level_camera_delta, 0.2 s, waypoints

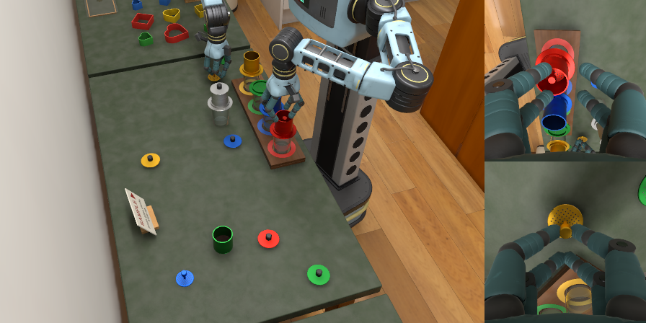R -83 1080 1390, 0 100 0, 58 0 81, 8, tips 18 -11 130, 19 13 131, -19 4 131, -19 -7 130. L 109 933 1025, 0 100 1, -95 1 -31, 29, tips 19 23 131, 19 -23 131, -19 -23 131, -19 23 131. Base. Camera 1128, 0 74 67, 100 0 0

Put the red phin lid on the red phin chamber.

R504450498500499500492t500512495i500481491m500482489r500517490 L490522434500501500501t500500500i500500500m500499500r500500500 B500500500
